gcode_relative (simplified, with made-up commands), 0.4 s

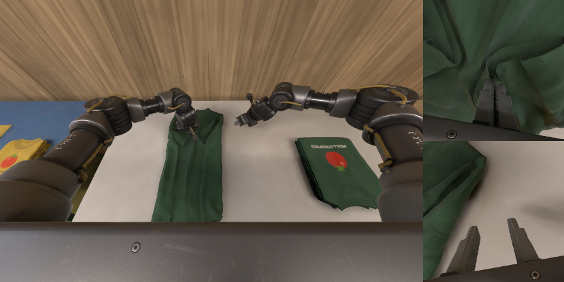R 637 -153 100, 45 27 -85, 50 -86 -1, 39. L 631 123 28, 33 7 -94, -23 97 0, 3. Base. Head 0 55. Camera 122 0 659, 57 0 -82, 0 -100 0

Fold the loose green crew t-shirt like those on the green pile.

T2 G91 G1 X4.7 Y2.7 Z18.4 A-0.1 B0.0 C-2.7 S0.0
